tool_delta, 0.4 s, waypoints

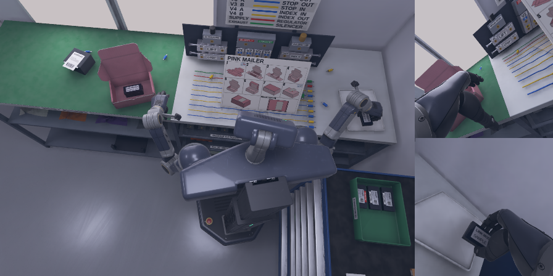R 793 1177 616, 17 99 1, 98 -17 6, 41, tips 15 15 124, 21 71 126, 5 71 126, -12 71 122, -27 66 109. L -220 1149 649, 1 96 26, -4 26 -96, 96, tips 14 12 123, 21 -106 124, 4 -106 125, -12 -107 122, -28 -103 103. Base. Camera 2140, -1 92 38, 100 1 0

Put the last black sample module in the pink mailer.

R500498498500500500485t500514498i500491498m500497499r500499500l500501500 L498500501500500500500t500500500i500500500m500500500r500500500l500499499 B510551497
